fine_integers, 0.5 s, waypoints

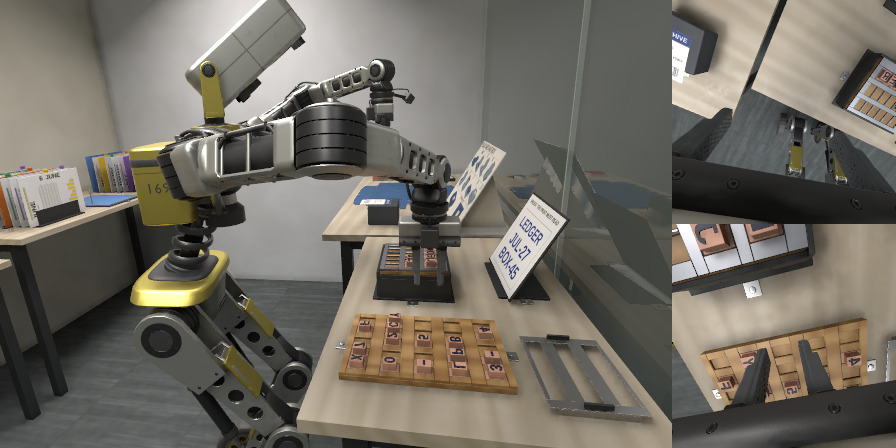R 463 -189 854, 0 0 -100, 97 -23 0, 33. L 447 276 1067, 0 0 -100, 0 -100 0, 110. Base. Camera 274 -892 1183, 2 96 -28, 100 -3 -5
46275,-18901,85438,24604,19529,44,3269,44662,27582,106708,31401,6,-2,11000,0,0,0

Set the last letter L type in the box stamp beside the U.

46392,-37266,80922,24673,19416,-10,3269,44658,27579,106717,31409,6,1,11000,-16,3,-3
